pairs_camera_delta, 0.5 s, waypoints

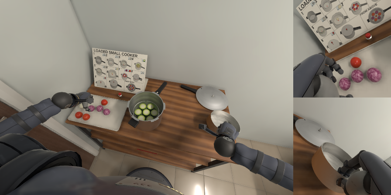R 401 187 644, 21 42 89, 68 -71 17, 0, tips 15 44 123, 23 55 126, 7 54 126, -10 42 56, -22 42 51. L -342 48 712, 0 60 80, 0 80 -60, 33, tips 15 -14 124, 15 -79 126, 6 -44 74, -10 -41 65, -22 -39 60. Base. Camera 727, 0 -61 -80

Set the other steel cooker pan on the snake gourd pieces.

R: position x=-5 y=-33 z=-42 rotation rx=+0.0 ry=-0.2 rz=-1.0 thumb thumb_x=+9 thumb_y=+47 thumb_z=-36 index index_x=-6 index_y=-28 index_z=-16 middle middle_x=-3 middle_y=-28 middle_z=-20 ring ring_x=-1 ring_y=-1 ring_z=+1 little little_x=+1 little_y=-1 little_z=+0 | L: position x=+0 y=+0 z=+0 grip=+1 thumb thumb_x=+0 thumb_y=+0 thumb_z=+0 index index_x=+0 index_y=+0 index_z=+0 middle middle_x=+0 middle_y=+0 middle_z=+0 ring ring_x=+0 ring_y=+0 ring_z=+0 little little_x=+0 little_y=+0 little_z=-1 | base forward=+0 left=+0 turn_left=+0.0
